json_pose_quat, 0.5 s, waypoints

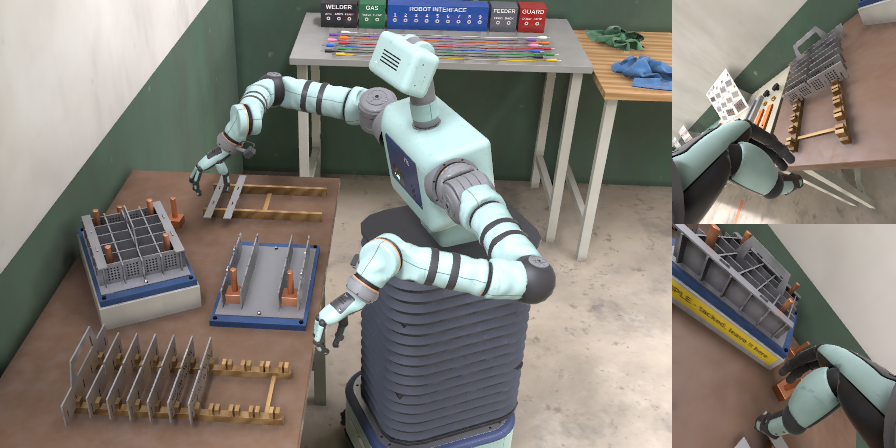R 568 -171 132, -1 1 -100, 99 -16 -1, 53, tips 13 7 105, 18 72 106, 3 72 105. L 478 471 114, 9 1 -100, -96 -25 -9, 14, tips 12 -26 105, 17 -52 106, 4 -53 106. Base. Camera 864 1588 1105, -29 -80 -52, -94 33 0
{"right": {"position": [0.568, -0.171, 0.132], "rotation": [0.006, -0.761, -0.649, 0.001], "gripper": 0.053, "thumb": [0.013, 0.007, 0.105], "index": [0.018, 0.072, 0.106], "middle": [0.003, 0.072, 0.105]}, "left": {"position": [0.478, 0.471, 0.114], "rotation": [0.031, -0.790, 0.612, -0.030], "gripper": 0.014, "thumb": [0.012, -0.026, 0.105], "index": [0.017, -0.052, 0.106], "middle": [0.004, -0.053, 0.106]}, "base": [0.000, 0.000, 0.000]}

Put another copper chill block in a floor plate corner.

{"right": {"position": [0.654, -0.249, 0.110], "rotation": [0.003, -0.858, -0.514, 0.000]}, "left": {"position": [0.478, 0.470, 0.114]}}
